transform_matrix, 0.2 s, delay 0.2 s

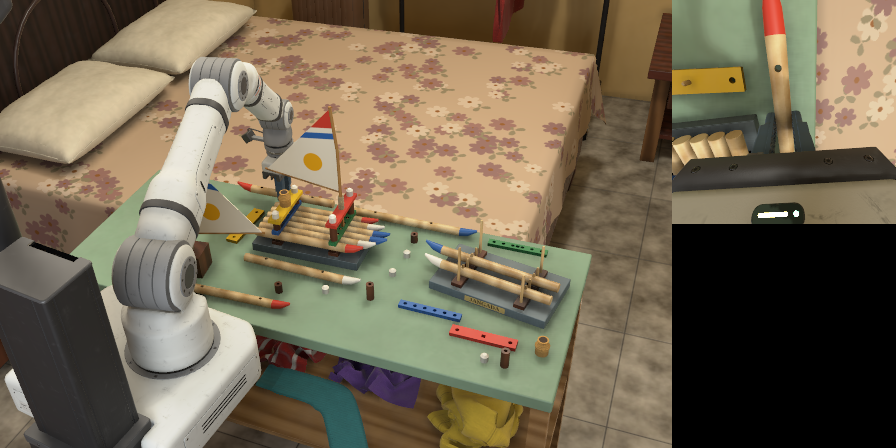R 706 189 38, 1 1 -100, 99 10 1, 19. Camera -648 -779 1154, 69 42 -59, 48 -87 -6
matrix: -0.104 0.995 0.007 0.706 0.995 0.104 0.011 0.189 0.011 0.008 -1.000 0.038; gripper: 0.019

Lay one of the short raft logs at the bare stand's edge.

matrix: -0.079 0.997 0.007 0.715 0.997 0.078 0.012 0.116 0.011 0.008 -1.000 0.111; gripper: 0.000
